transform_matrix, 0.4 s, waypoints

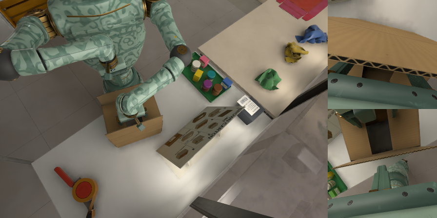R 344 -8 1052, 21 10 -97, 2 -100 -10, 0. L 494 0 952, -7 -1 -100, 1 -100 1, 110. Base. Camera 804 7 1765, -35 17 -92, 33 94 5
right matrix: 0.978 0.019 0.208 0.344 -0.002 -0.995 0.099 -0.008 0.208 -0.097 -0.973 1.052; gripper: 0.000
left matrix: 0.997 0.012 -0.071 0.494 0.012 -1.000 -0.007 0.000 -0.071 0.006 -0.997 0.952; gripper: 0.110
base: 0.000 0.000 0.000

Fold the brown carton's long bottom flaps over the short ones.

right matrix: 0.929 0.037 0.368 0.389 -0.004 -0.994 0.108 -0.008 0.370 -0.102 -0.923 1.027
left matrix: 0.997 0.011 -0.078 0.493 0.011 -1.000 -0.009 0.000 -0.078 0.008 -0.997 0.948
